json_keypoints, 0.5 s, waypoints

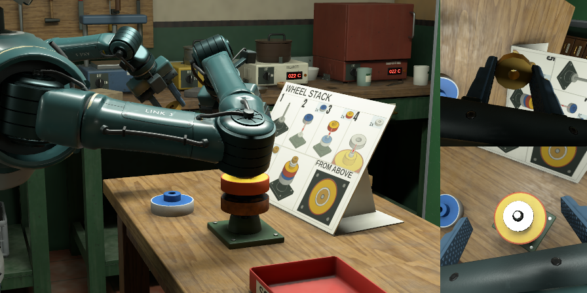R 495 -13 223, 48 38 -80, 63 -78 1, 110. L 478 345 218, 60 17 -79, 80 -8 59, 40. Base. Camera -119 -1277 513, 40 89 -22, 91 -41 0
{"right": {"points": [437.7, -58.3, 318.2, 454.1, 37.5, 222.4, 535.4, -63.9, 223.1]}, "left": {"points": [406.5, 325.4, 312.3, 502.1, 343.0, 235.7, 453.8, 347.7, 200.2]}, "base": [0.0, 0.0, 0.000]}

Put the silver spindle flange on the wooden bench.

{"right": {"points": [439.9, -56.8, 307.6, 467.0, 25.9, 212.0, 526.8, -49.2, 212.2]}, "left": {"points": [406.3, 325.3, 312.3, 485.9, 344.5, 224.0, 469.5, 346.1, 211.9]}, "base": [-0.2, 0.0, 0.000]}
